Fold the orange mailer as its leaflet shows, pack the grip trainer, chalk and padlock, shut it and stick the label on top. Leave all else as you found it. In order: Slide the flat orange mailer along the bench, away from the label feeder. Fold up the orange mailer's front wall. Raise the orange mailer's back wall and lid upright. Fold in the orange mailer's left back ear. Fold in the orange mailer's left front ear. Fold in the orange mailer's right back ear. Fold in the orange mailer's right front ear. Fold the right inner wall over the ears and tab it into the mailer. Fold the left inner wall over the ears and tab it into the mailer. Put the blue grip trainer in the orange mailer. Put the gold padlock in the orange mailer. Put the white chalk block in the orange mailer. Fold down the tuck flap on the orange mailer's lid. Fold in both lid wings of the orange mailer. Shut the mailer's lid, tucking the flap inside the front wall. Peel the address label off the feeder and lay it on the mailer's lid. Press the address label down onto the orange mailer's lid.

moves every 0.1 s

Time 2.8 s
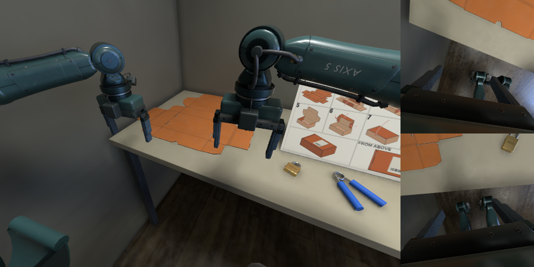C536 R525567322500600500596500471110e589523284 L448574347501600500595500470110e390531301 E518536

hold
R500499500 L500498500
R500495500e500495500 L500495500e500495500
R500489500e500488500 L500489500e500489500
R500483500e500483500 L500484500e500483500
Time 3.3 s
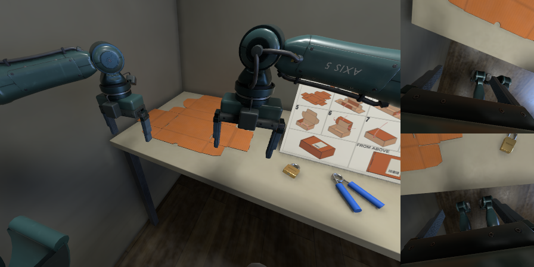C536 R525567322500600500596500471110e589524284 L448574347501600501595500470110e390531301 E518536

R500479500e500480500 L500479500e500480500
R500475500e499477500 L500475500e501477500
R500475500e499477500 L500475500e501478500
R500478500e500479500 L500478500e500480500
R500479500e500479500 L500479500e500479500
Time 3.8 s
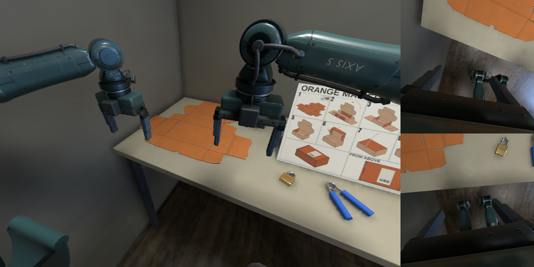C536 R525565322500600500596500471110e589523284 L449572347501600501595500470110e390531301 E518536

R500480500e500479500 L500480500e500479500
R500479500e500479500 L500479500e500479500
R500480500e500479500 L500479500e500479500
R500479500e500479500 L500479500e500479500
R500479500e500480500 L500480500e500479500
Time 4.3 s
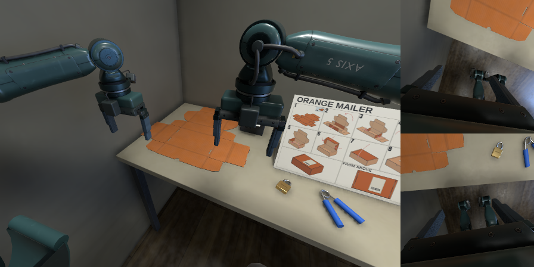C536 R525565322500600500596500471110e589523284 L448572347501600501595500470110e390531301 E518536

R500480500e500481500 L500481500e500480500
R500482500e500481500 L500481500e500481500
R500481500e500480500 L500480500e500481500
R500480500e500480500 L500480500e500480500
R500480500e500480500 L500480500e500480500
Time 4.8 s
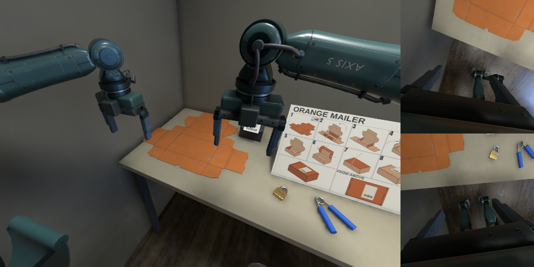C536 R525565322500600500596500471110e589523284 L448572347500600501595500470110e390531301 E518536

R500481500e500481500 L500481500e500481500
R500481500e500481500 L500481500e500481500
R500481500e500481500 L500481500e500481500
R500481500e500481500 L500481500e500481500
R500482500e500481500 L500481500e500481500
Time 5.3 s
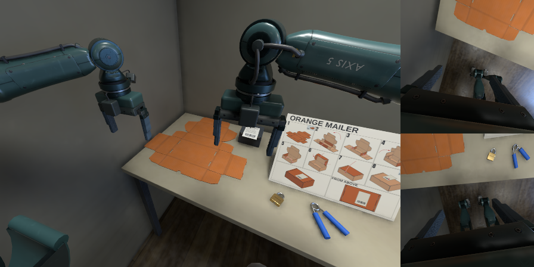C536 R525565322500600500596500471110e589523284 L448572347501600501595500470110e390531301 E518536

R500482500e500482500 L500482500e500481500
R500485500e501483500 L500485500e500482500
R500489500e501486501 L500489500e499485500
R500495500 Le499493500
hold
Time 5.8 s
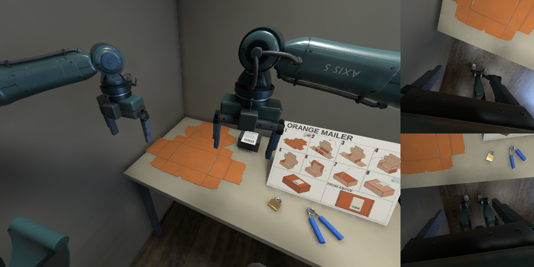C536 R525567322500600500596500471110e589523284 L448574347500600500595500470110e390531301 E518536

hold
hold
hold
hold
L501499502
L504499506502501500500
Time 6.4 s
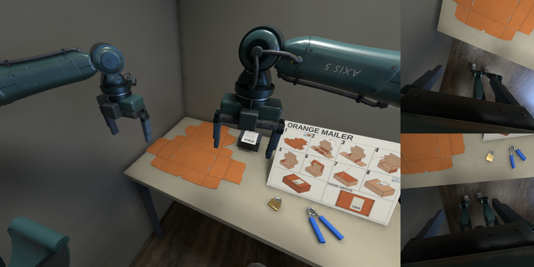C536 R525567322500600500596500471110e589523284 L449574348501600501595500470110e390531301 E518536

L508499512504502499500
L513498519506504499500e509502510
L519498526508505498500e512506514
L525499532510506497500e516507517
L531499536512507496500e519509519
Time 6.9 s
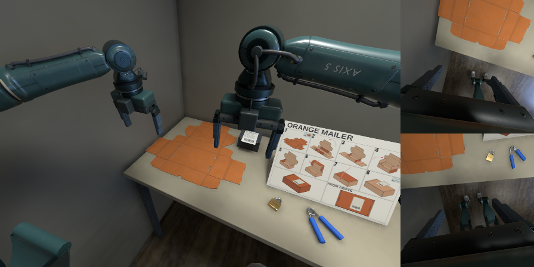C536 R525567322500600500596500471110e589523284 L457573359504599512593501463110e396532307 E518536

L537499539513509495500e522515521
L542501540513509493500e524519521
L546504541513509491500e527525521
Re500501500 L548507540513508490500e530531520
L548511539512507489500e531536517
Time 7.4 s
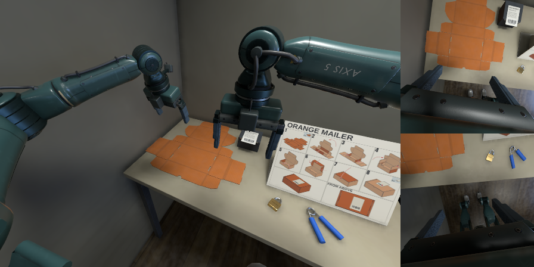C536 R525567322500600500596499471110e589523284 L479575379520593532586499449110e409543318 E518536

L545516537511505489500e533540514
L540522534509503488500e531545508
L533529530507501488500e530547503
L525536526505499489500e527548497
L518542522503498491500e526547493
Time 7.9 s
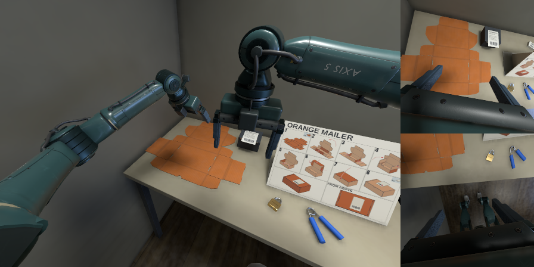C536 R525567322500600500596500471110e589523284 L498588396539582543583489445110e426566322 E518536

L511547518502496492500e523544489
L505551513500495493500e521541486
L500551507499495495500e517537484
L498548503498495497500e515531484
L497544500498495498500e512526485
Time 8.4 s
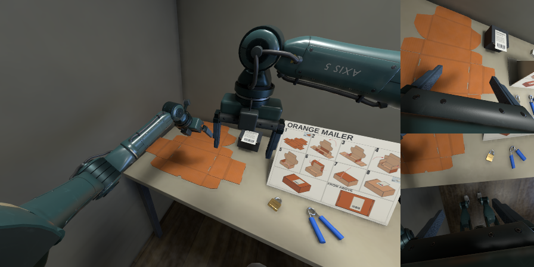C536 R525567322500600500596500471110e589523284 L500613402544578545585480452110e436586315 E518536

L496535498498496499500e509520487
L496526497499497499500e506515490
L498514498
hold
L500501500499500500500
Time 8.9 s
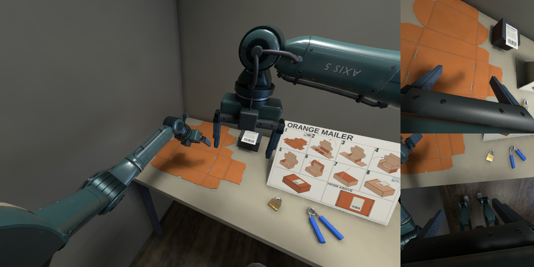C536 R525567322500600500596500471110e589523284 L499625401543578546587477456110e439592311 E518536

L500500500
hold
hold
B500505499
B500512498
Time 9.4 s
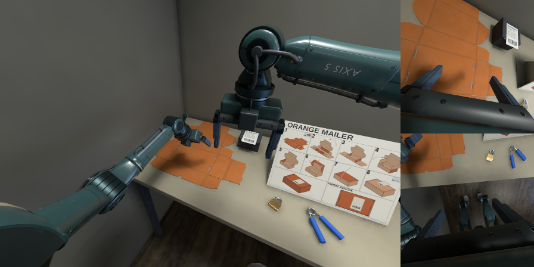C536 R525567322500600500596500471110e589523284 L499625401543578545587477456110e439592311 E518536

B499520496
B499526495
B499530494
B499533494
B498533493
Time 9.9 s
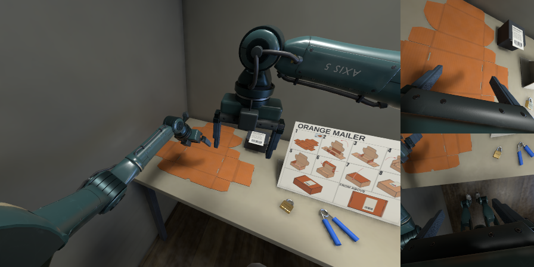C536 R525567322500600500596500471110e591523284 L499625401543578545587477456110e441592310 E518536

B498531493
B499528494
B500523496
B500517497
B499509498
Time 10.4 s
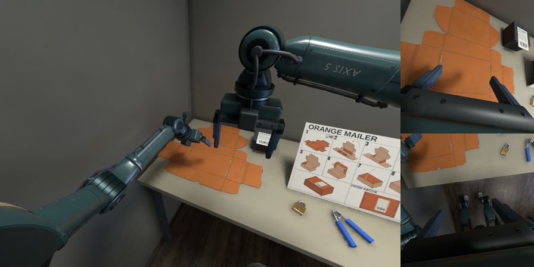C536 R525567322501600500596499471110e590523284 L499625401544578545587477456110e440592310 E518536

hold
hold
hold
hold
hold
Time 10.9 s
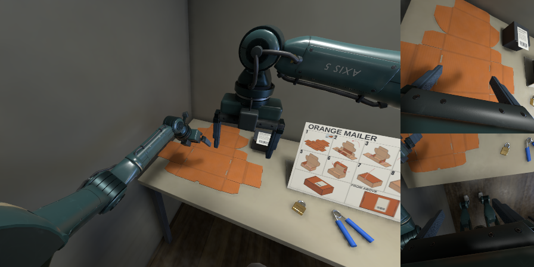C536 R525567322500600500596500471110e589523284 L499625401543578545587477456110e439592311 E518536

hold
hold
E497501
E479507
E451516
E426524
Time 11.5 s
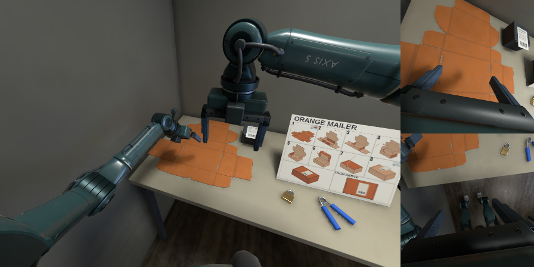C538 R515566324500600500598500481110e582522294 L480624400538578549591477465110e431591304 E512538

E418527
E435521
hold
hold
hold
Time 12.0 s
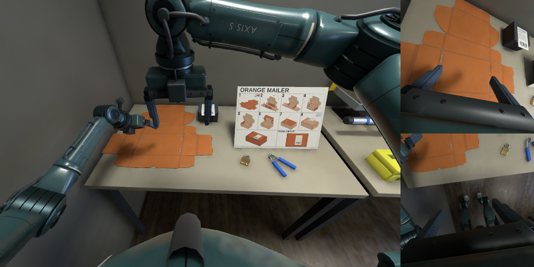C543 R489564325500600500600500508110e562521313 L435623389524578558597477491110e413589283 E496543

hold
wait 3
R499500499
R497501497498501502500
R494502493496503504500
R490502489493506507500e503504501
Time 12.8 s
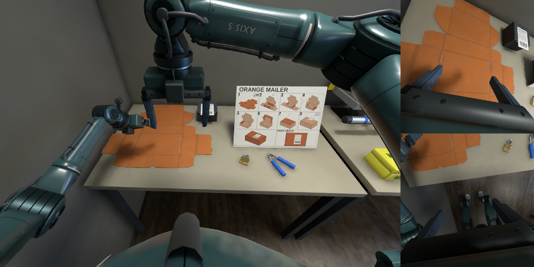C543 R487565324498600497600502506110e562521314 L435623389524578558597477491110e413589283 E496543

R486502483490508509500e504504501
R482501478486511511500e505506501
R479498474483513513500e506511502
R476493470479516514500e507512502
R473487467474519515500e508513502
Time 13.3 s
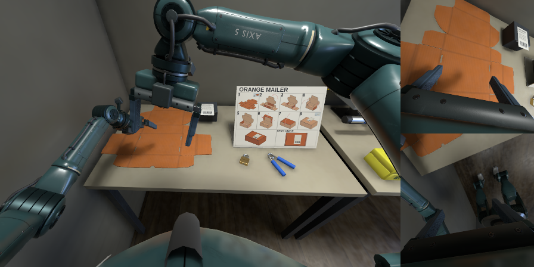C543 R478564311475593474596521482110e565526315 L435623389524578558597477491110e413589283 E496543

R471481466469522515500e508516502
R472473468464524514500e511516501
R472464471459526512500e510517501
R474455477453527510500e513518500
R477449485448527507500e511520500
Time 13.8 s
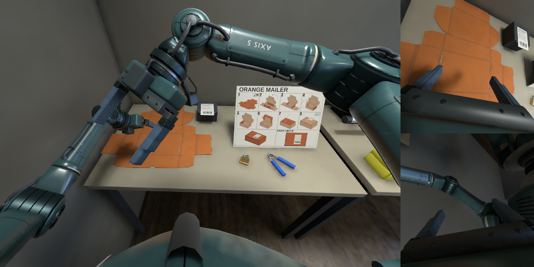C543 R463548295438553442571508430110e570533315 L435622389524578558597477491110e413589283 E496543

R482445497443526505500e513523499
R487443511437525503500e514523499
R491446525433523500500
R492455536432520499500
R492466542433518498500
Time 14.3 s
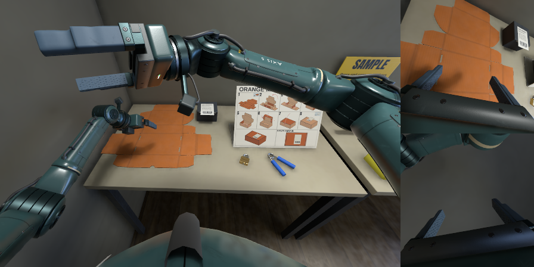C543 R456520303412488455538426444110e576544314 L435622389524578558597477491110e413589283 E496543

R491480545436516497500
R491493545440514497500
R490505543444513497500
R491514545446514498500
R496522552448516499500e489520499
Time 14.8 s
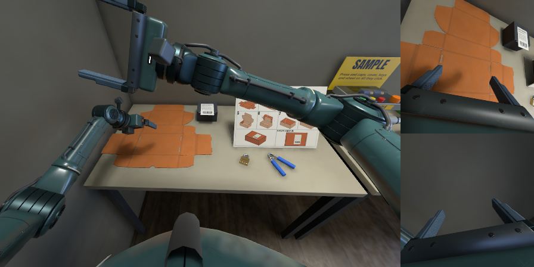C543 R451517326404472506529410534110e575554314 L435622389524578558597477491110e413589283 E496543

R504531565449520500500
R514540581451525501500
R526552591453529501500
R539564593455532501500
R548576584456532500500e489527492
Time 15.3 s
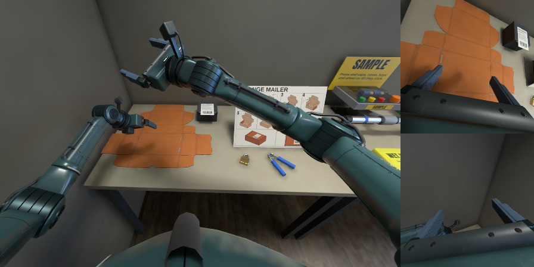C543 R460541367421502562557464574110e570566312 L435622389524578558597477491110e413589283 E496543

R554585569457531500500e489527491
R555591550459530499500e490524491
R553591532461528499500e491522491
R549587515463524499500e492520491
R544580503466521498500e492517492
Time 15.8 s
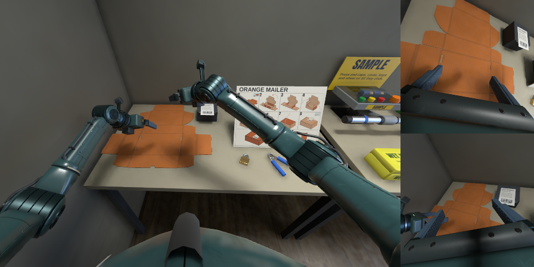C543 R487586391458556572589510545110e566578307 L435623389524578558597477491110e413589283 E496543

R538571493469519498500e492514493
R531562486472516498500e493513493
R526552483476513499500e495511493
R521542483480511499500e496509494
R516532484485509498500
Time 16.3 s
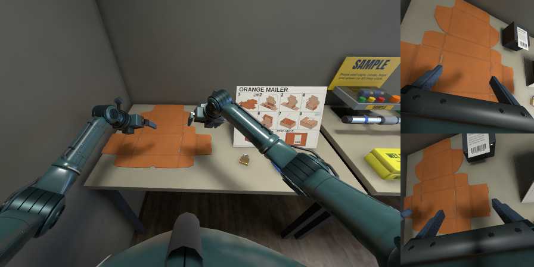C543 R502617385476586546597521511110e563585303 L435622389524578558597477491110e413589283 E496543

R511522488489506498500
R506513493493503499500
R503506497
hold
hold
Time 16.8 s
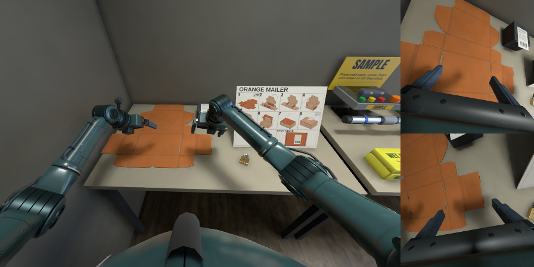C543 R506624381480591537598520503110e562586302 L435622389524578558597477491110e413589283 E496543

hold
R500509502500500500460 L502510504501500500460
R501520505499500499460 L504521508502500500460
R501529506499500499460 L505529511502500500460
R501531507499500499460 L505530513503499500460
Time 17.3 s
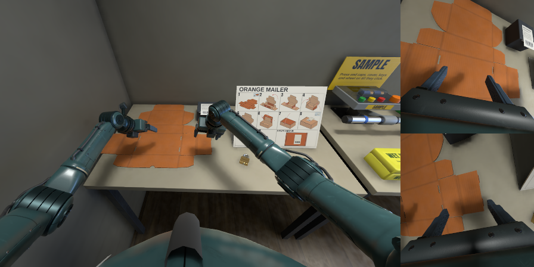C543 R506633383481591536598519503085e560586302 L436631393524577560597477491084e417590284 E496543

R502533506499500499460 L505531513503499500460
R501531507499500499460 L505531512503499500460
R501527505499500499460 L504528510502500500460
R500522503500500499460 L503523508502500500460
R501519501500500500460 L501519505501500500460
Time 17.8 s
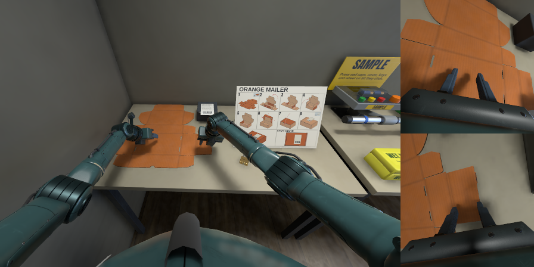C543 R506647386483592535598518503040e553586302 L439646398524574563597477490039e426588290 E496543

R500517501500500500460 L501518502501499500460
R500516501500500500464 L501517501500500500465
R500514500 L500516500500500500500
R501509500 L500510500
R497508499 L503510498
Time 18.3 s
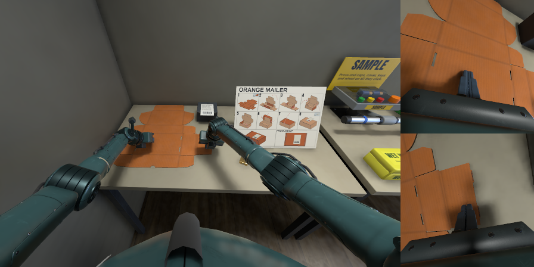C543 R508652387484592535599517503000e550586303 L437651400522573565597478491000e431584295 E496543

R494508499499500501500
hold
hold
R494507489498500502500 L507509488494502498500
R495508477497500503500 L508510476490503497500
